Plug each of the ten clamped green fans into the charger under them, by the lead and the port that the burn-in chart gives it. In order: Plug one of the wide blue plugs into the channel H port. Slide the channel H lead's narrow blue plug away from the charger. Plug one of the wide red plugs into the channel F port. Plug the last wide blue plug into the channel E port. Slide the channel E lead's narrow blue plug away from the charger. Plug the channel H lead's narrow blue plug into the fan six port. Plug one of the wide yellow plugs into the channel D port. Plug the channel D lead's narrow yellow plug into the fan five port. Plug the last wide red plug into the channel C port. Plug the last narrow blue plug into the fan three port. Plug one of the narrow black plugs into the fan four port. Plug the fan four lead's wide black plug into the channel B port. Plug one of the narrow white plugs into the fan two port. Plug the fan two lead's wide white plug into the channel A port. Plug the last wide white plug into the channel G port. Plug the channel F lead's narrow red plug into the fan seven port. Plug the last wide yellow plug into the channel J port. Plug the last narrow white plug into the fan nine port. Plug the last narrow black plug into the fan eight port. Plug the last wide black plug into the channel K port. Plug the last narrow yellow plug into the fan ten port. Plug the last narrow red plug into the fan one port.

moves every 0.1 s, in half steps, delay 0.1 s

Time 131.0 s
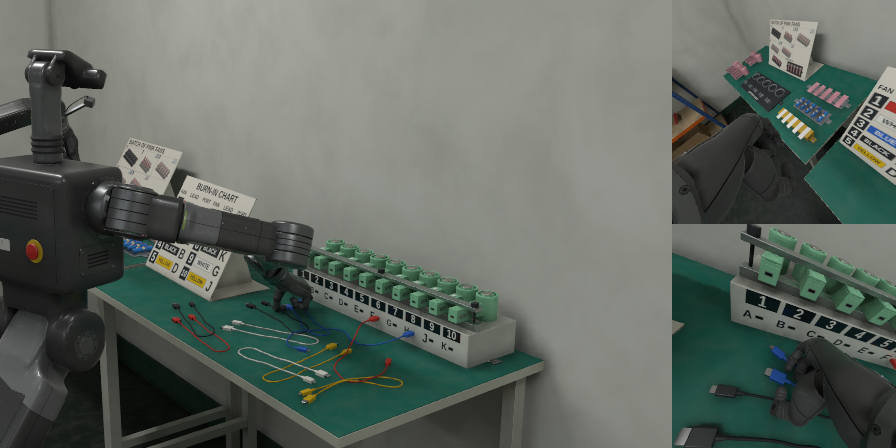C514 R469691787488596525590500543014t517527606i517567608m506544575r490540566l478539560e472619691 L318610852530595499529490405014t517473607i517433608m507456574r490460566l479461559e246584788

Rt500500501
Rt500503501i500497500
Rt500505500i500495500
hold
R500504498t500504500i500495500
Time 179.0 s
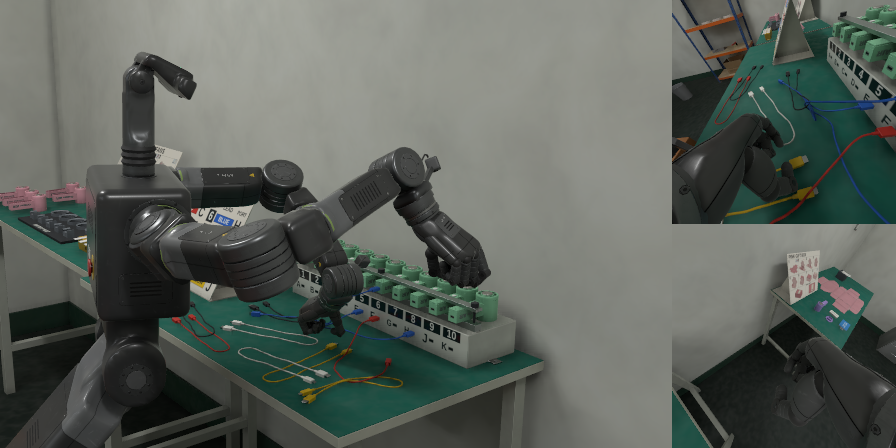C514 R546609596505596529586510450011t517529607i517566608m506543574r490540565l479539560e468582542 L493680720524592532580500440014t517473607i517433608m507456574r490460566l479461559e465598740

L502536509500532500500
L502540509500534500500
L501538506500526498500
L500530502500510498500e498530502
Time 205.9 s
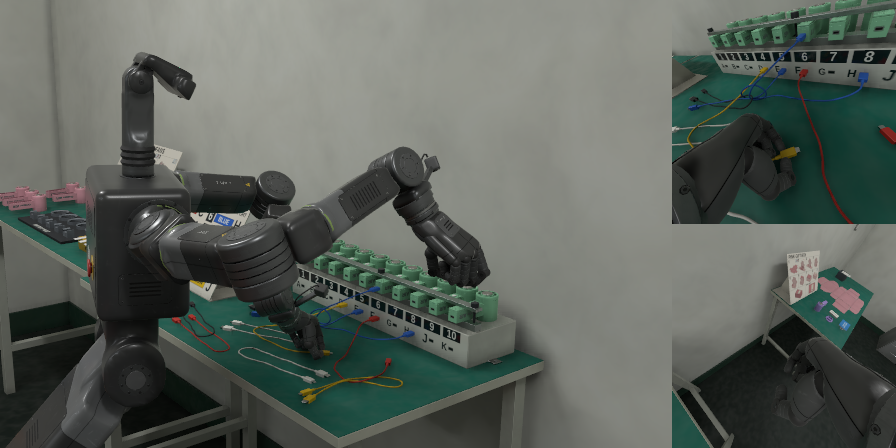C514 R546609596505596529586510450011t517529606i517566608m506543574r490540565l479539560e468582542 L490691712541591495488500401003t518467606i518441607m507456575r490460566l478461559e459607753

Lt499500500i500501500m500500499
Lt500498498i501503498m500500497r500500498l500499499
Lt500495497i501505497r500500497l501500497
Lm500500497l501499497
Lt500494498i501506498m500500497r500500497
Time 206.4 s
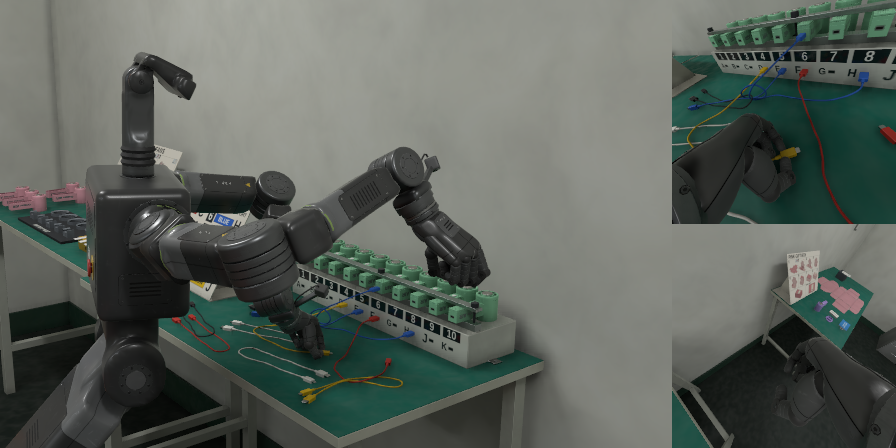C514 R546609596505596529586510450011t517529607i517566608m506543574r490540565l479539560e468582542 L490691713541591495488500401002t519466605i519442607m507456572r490460564l479461558e459607753

Lm500500497r500500497l501499498
Lt500495498m500500497l500500498
Lm500500497r500500497l500500498
hold
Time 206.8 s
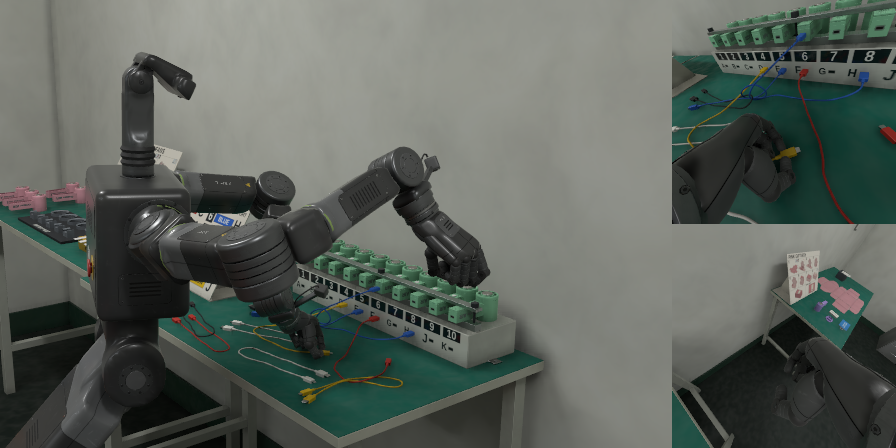C514 R546609596505596529586510450011t517529607i517566608m506543574r490540565l479539560e468582542 L490691713541591496488501401002t519466605i519442607m507456568r491460560l479460554e459607753

L498502500m500500497r500499497l500499498
L498496500
L498486500m500500497l500499498
L498476502t500494498i501507497m500499498r499499498
L498464502t500496499i500505498m500499498
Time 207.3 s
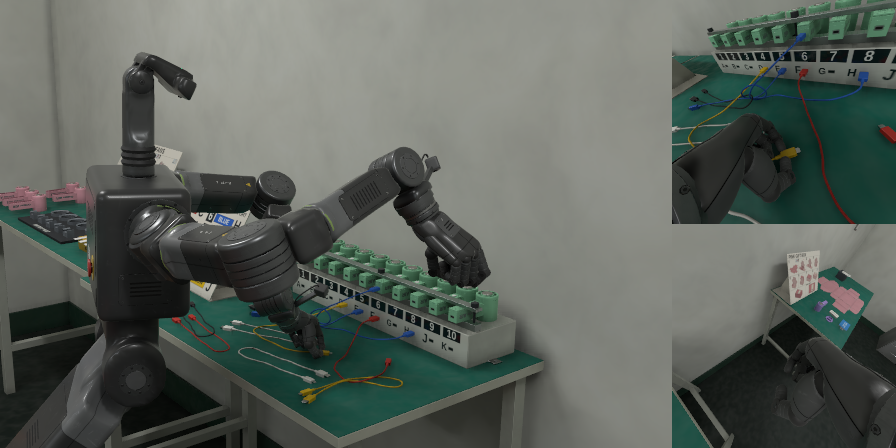C514 R546609596505596529586510450011t517529607i517566608m506543574r490540565l479539560e468582542 L490691712541591495488500401002t519466605i519442607m507456565r491459557l479459552e459606753

L498456502t500498500i500503499r499498499
L500456500t500498499m500500501r500499501l500500501
L500466502m500500502
L498480502r500500502
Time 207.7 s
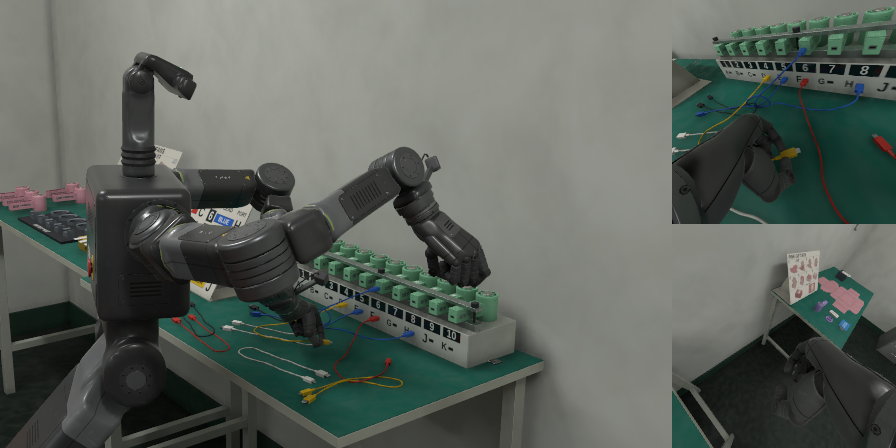C514 R546609596505596529586510450011t517529607i517566608m506543574r490540565l479539560e468582542 L490683712541591495488500401002t518466606i519442608m507455563r490458556l478459552e458601755

hold
hold
hold
L499478504
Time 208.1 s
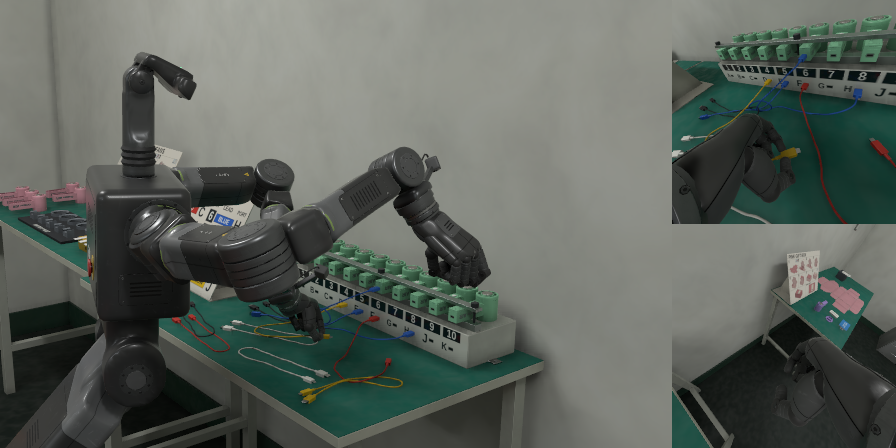C514 R546609596505596529586510450011t517529607i517566608m506543574r490540565l479539560e468582542 L490681712541591495488500401002t518466606i519442608m507455565r490458558l478459553e458600755

L502452509500496500500m500501501l501501501
L506422522500488500500
L509408536500480498500
L517414560500468498500e476442530
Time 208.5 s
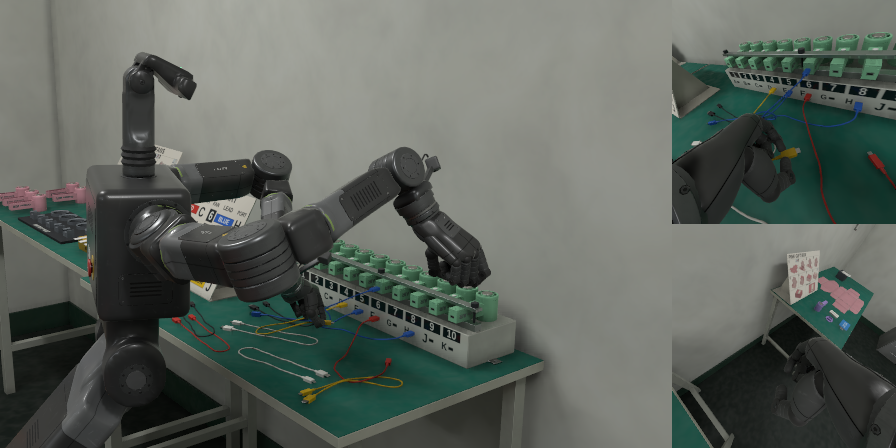C514 R546609596505596529586510450011t517529606i517566608m506543574r490540565l479539560e468582542 L491671715541591497493500400002t518466606i519442608m507456566r490458559l479460553e457595757

L527434581503456496500t500497499i500504498e477436524
Re500502500 L534458596503446496500t500496499i501505498m500499499r500500499l500499499e480456519
L536478605503442496500t500498499i501503498e484484517
L534496607502440498500e488508518
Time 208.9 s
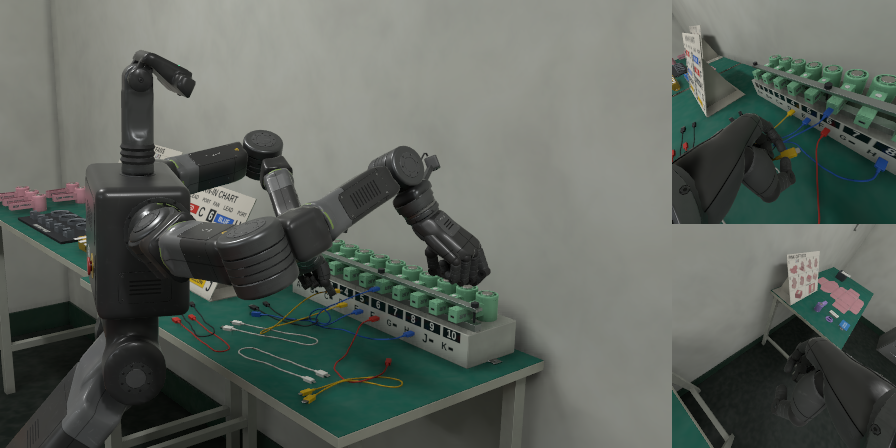C514 R546609596505596529586510450011t517529607i517566608m506543574r490540565l479539560e467582542 L496659731542590511523501403002t518466606i519442608m507456565r490458558l478459553e452583762

L536498607505440497500i500503498m500500501
L534512598505446497500r500500501l500500501
L532524586505456497500
L529528559502474498500t500497499
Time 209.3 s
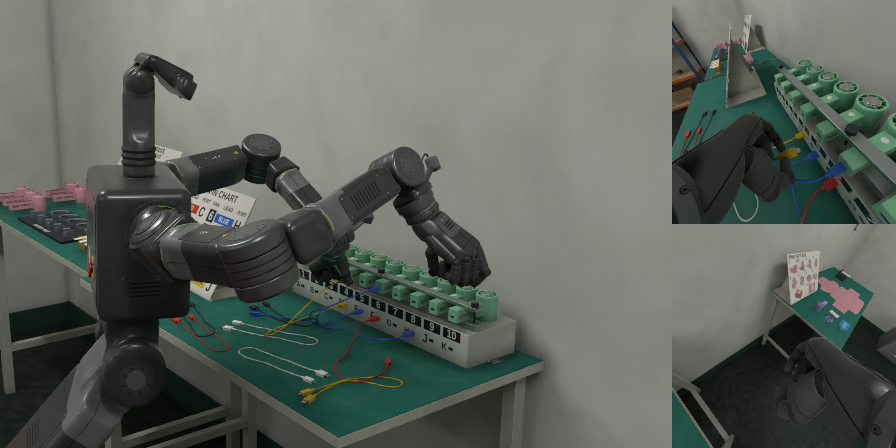C514 R546609596505596529586510450011t517529607i517566608m506543574r490540565l479539560e468583542 L503660752536589528557503418002t518466606i518442608m507455566r490458558l478459553e451586765

L525524538t501496499i501505498m500500499r500500499l501500499
L519516520t500495498m500500498r500500498
L510510510t500498499i500503498
L505504505m499500500
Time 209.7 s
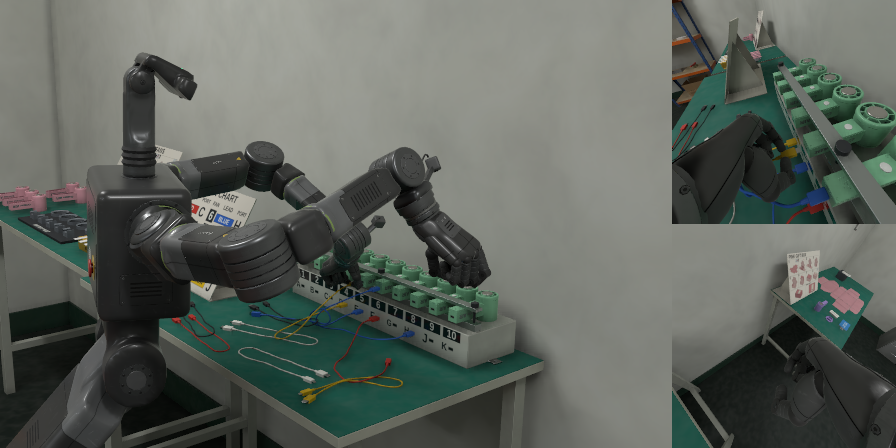C514 R546609596505596529586510450011t517529607i517566608m506543574r490540565l479539560e468583542 L508665759533589531564503423002t518466606i518442608m507455565r490458558l479459552e452590764

Lm500500501r500500501l500500501
hold
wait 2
L497496504497498504500
L499496506496498507500
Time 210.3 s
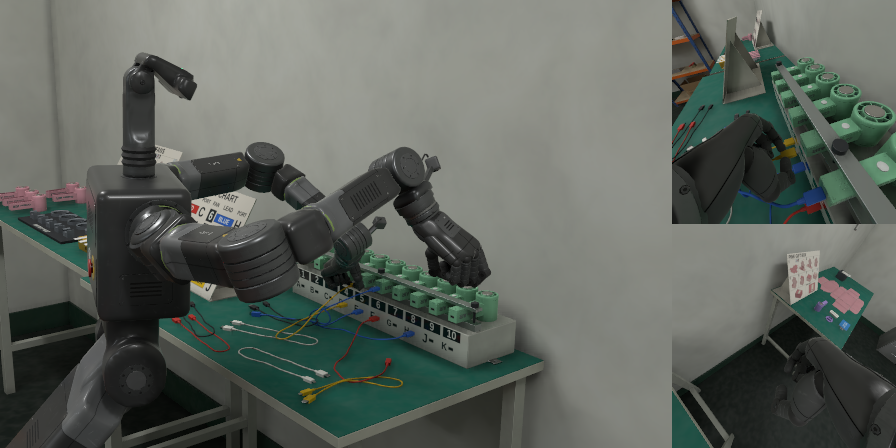C514 R546609596505596529586510450011t517529606i517566608m506543574r490540565l479539560e468583542 L509665759534589531563503423002t518466606i518442608m507455565r490458558l478459553e452591764

L500494508494498509500
L501496506494498509500
L501496506
L501498504
